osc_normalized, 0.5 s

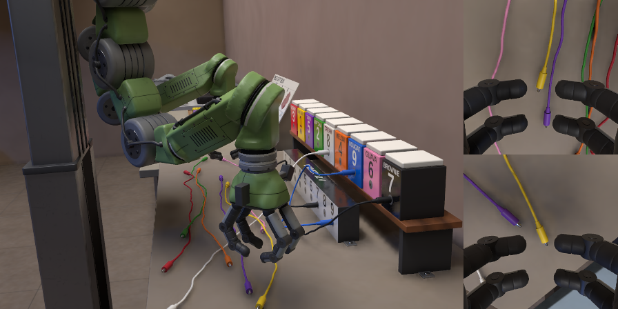R 272 -473 86, 0 0 -100, 68 -73 0, 23, tips 18 -19 130, 18 20 130, -18 20 131, -18 -20 131. L 298 167 87, 0 0 -100, -100 3 0, 23, tips 19 19 130, 18 -20 131, -18 -20 131, -18 19 131. Base. Camera 137 -1213 447, 12 96 -24, 99 -14 -5

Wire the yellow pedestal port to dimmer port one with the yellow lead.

[0.008, 0.025, -0.082, 0.001, 0.001, 0.049, 0.63, 0.000, 0.000, 0.000, 0.000, 0.000, 0.000, 0.000, 0.000, 0.000, 0.000, 0.000, 0.000, -0.013, -0.018, -0.084, 0.001, 0.000, -0.070, 0.63, 0.000, 0.000, 0.000, 0.000, 0.000, 0.000, 0.000, 0.000, 0.000, 0.000, 0.000, 0.000, 0.000, 0.000, 0.000]
